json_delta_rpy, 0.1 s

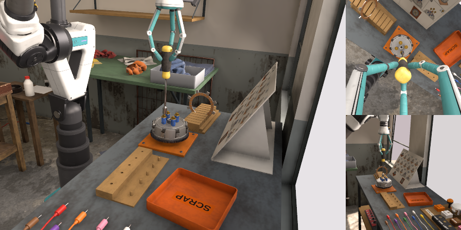R 477 -29 309, 0 -3 -100, 20 -98 3, 26, tips 0 -20 199, 14 10 197, -18 11 199. Base. Camera 848 -803 482, -37 84 -40, 91 42 4

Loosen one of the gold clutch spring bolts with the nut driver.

{"arm": {"position": {"x": -0.1, "y": 0.0, "z": -3.1}, "rotation": {"roll": 0.0, "pitch": 0.0, "yaw": 2.2}, "grip": 0.06}}
